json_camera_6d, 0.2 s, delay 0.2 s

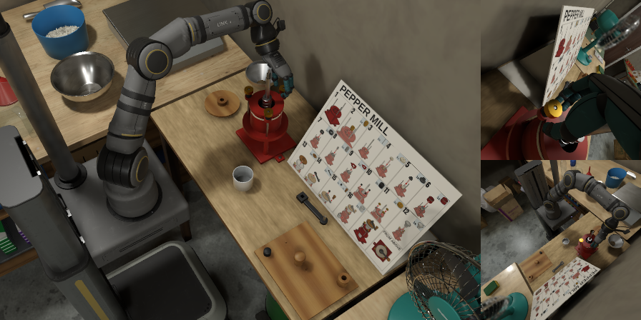R 113 -201 1354, 1 58 81, 56 67 -49, 31, tips 13 18 104, 18 63 106, 4 61 105. Base. Camera 1183, 0 -58 -81
{"arm": {"position": [0.113, -0.201, 1.354], "rotation": [0.830, -0.456, 0.321, 0.558, 0.673, -0.485], "gripper": 0.031, "thumb": [0.013, 0.018, 0.104], "index": [0.018, 0.063, 0.106], "middle": [0.004, 0.061, 0.105]}, "base": [0.000, 0.000, 0.000]}

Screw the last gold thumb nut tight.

{"arm": {"position": [0.122, -0.200, 1.354], "rotation": [0.832, -0.453, 0.322, 0.555, 0.675, -0.485], "gripper": 0.030, "thumb": [0.013, 0.018, 0.104], "index": [0.017, 0.061, 0.105], "middle": [0.004, 0.061, 0.105]}, "base": [0.000, 0.000, 0.000]}
